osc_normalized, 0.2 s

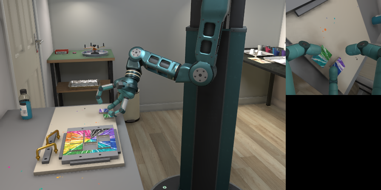R 171 -380 756, 32 -63 -71, -61 -71 36, 51, tips 0 -34 138, 29 17 138, -29 17 138. Base. Camera 1083 68 1150, -90 -29 -32, -30 95 -1

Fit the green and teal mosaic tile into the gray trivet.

[-0.003, 0.004, -0.005, 0.000, 0.000, 0.000, 0.31, 0.000, 0.000, 0.000, 0.000, 0.000, 0.000, 0.000, 0.000, 0.000, 0.000, 0.000, 0.000]
